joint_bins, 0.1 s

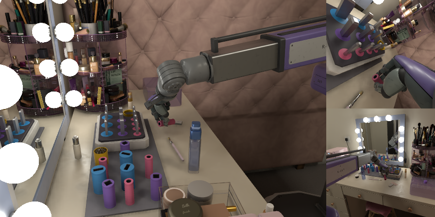R joints -6 81 177 -41 -85 68, 703 -48 56, -28 -14 -95, 45 -89 0, 14, tips 14 32 122, 23 62 123, 6 61 122, -8 28 68, -16 29 59. Torso joints 612. Camera 816 745 447, -13 -91 -40, -99 14 0

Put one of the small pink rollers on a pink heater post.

128 129 118 132 140 132 0 128 128 128 128 128 128 128 128 128 128 128 128 128 128 128 128
